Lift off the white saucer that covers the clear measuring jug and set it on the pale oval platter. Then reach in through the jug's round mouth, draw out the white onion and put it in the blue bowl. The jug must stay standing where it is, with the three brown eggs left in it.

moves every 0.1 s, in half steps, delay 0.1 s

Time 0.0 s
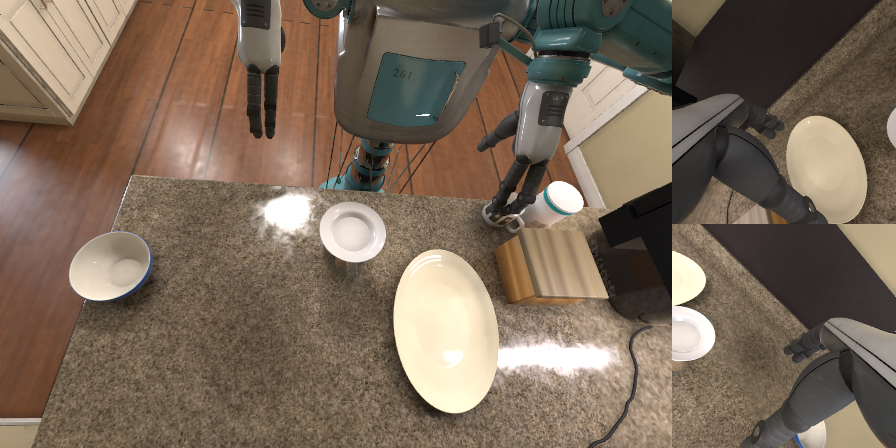C563 R485584343500600500500500400096t515488623i521606624m504606625e444540428 L572588319500600500500500600096t515512623i521394624m504394625e641559360

hold
Lm500502500
Li498500500m500519499
Li496500500m500544485
Li495500500m501556462
Li496500500m502543456
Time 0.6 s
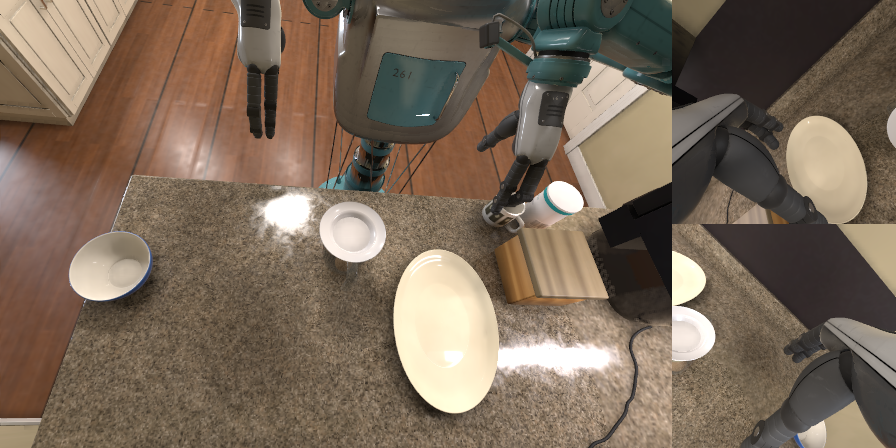C563 R485584343500600500500500400096t515488623i521606624m504606625e444540428 L572588319500600500500500600087t515512623i519395624m504425619e641559360

Lm502520467
hold
Lm501502493
Li500503501m500500495
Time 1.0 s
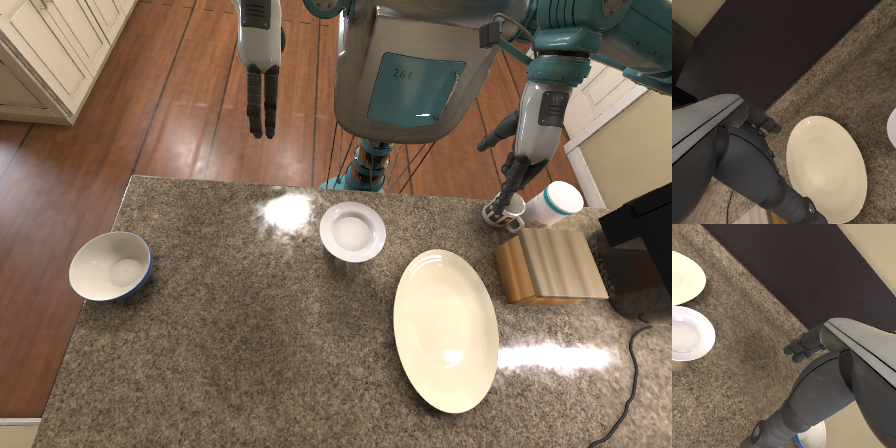C563 R485584343500600500500500400096t515488623i521606624m504606625e444540428 L572588319500600500500500600072t515512623i516395624m506457578e641559360

L498508498505494505500t500494501i500511501
L495520493514482511500t500489501i500516501
L492528490520476514500t500488501i500514500
L490530490519474516500t500487500i500512500
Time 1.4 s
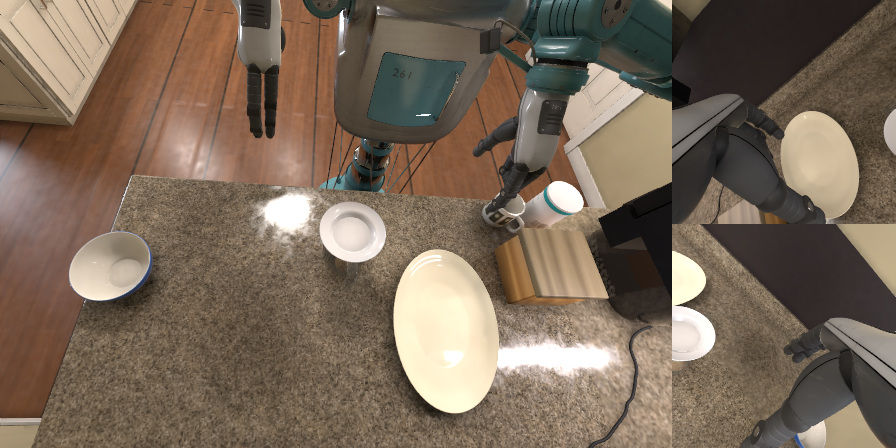C563 R485584343500600500500500400096t515488623i521606624m504606625e444540428 L571590319495600506492493599057t515505624i516408625m506456574e640561360

L491530492519474516500t500487500i500513500
L493530493521474517500t500487500i500513500
L494530491519474516500t500487500i500510500
L492530490519474516500t500489500i500505500
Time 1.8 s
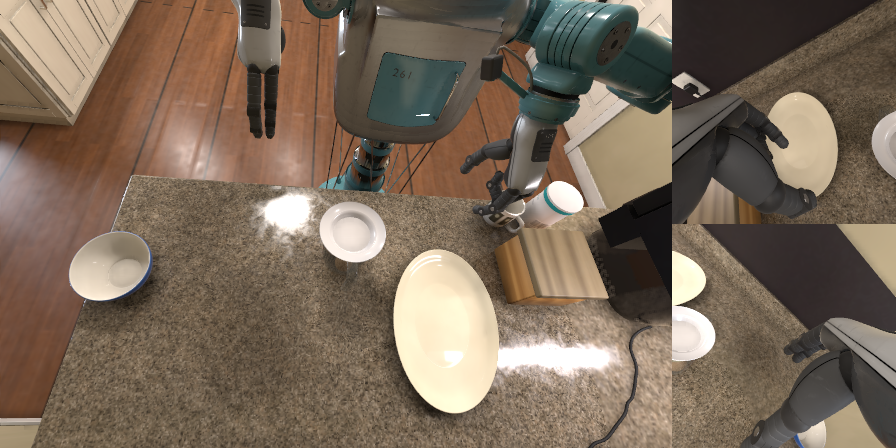C563 R485584343500600500500500400096t515488623i521606624m504606625e444540428 L569596317480596518475477594035t515490624i516423625m506456574e638565358

L491530492519474516500t500498500i500503500
L491530492521474517500t501486498i501516497m500500498
L491532492521474517500t500499500i499501500m500500501
L491532492519474516500t500499500i500501500m500500501
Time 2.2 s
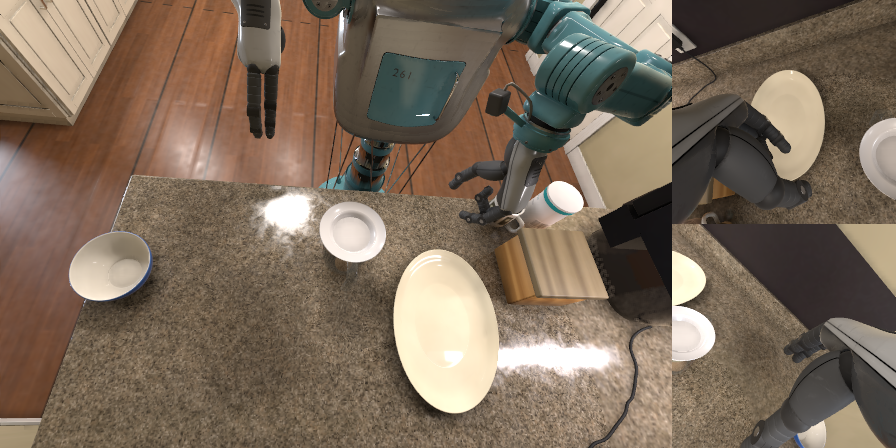C563 R485584343500600500500500400096t515488623i521606624m504606625e444540428 L566603316462588528461458582016t516477624i516435624m506456573e636572356

L493532493519474516500t499502501i499492502m500500501
L493530493519474516500
L493530493519474516500
L491530492519474516500i500499500
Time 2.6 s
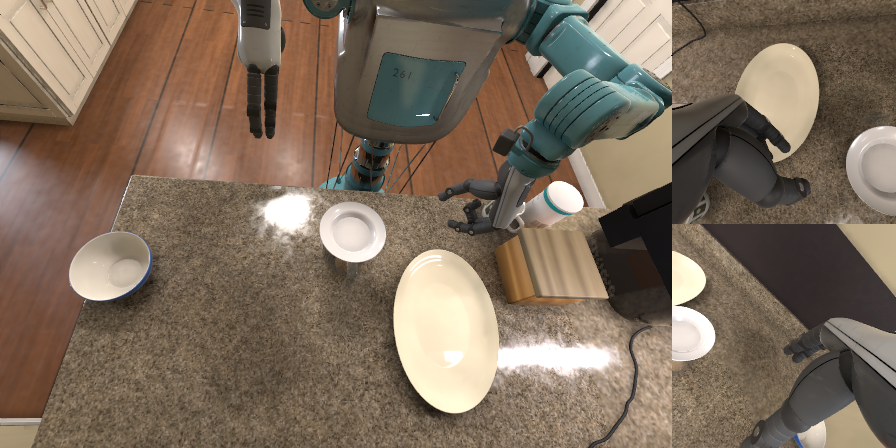C563 R485584343500600500500500400096t515488623i521606624m504606625e444540428 L564609314448580530453444568022t515479625i515427626m506456574e636576355

L493530493521474517500
L495528495521474517500
L495526497519474516500
L495524497519474516500
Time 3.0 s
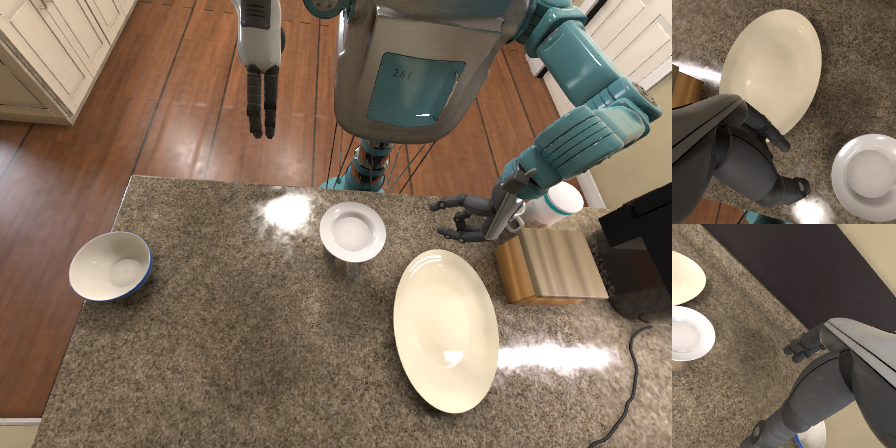C563 R485584343500600500500500400096t515488623i521606624m504606625e444540428 L562615313433568530450429549022t515479625i515427626m506456574e637582355

L494524499519474516500
L494522499521474517500
L494526499519476516500
L491534496518476514500
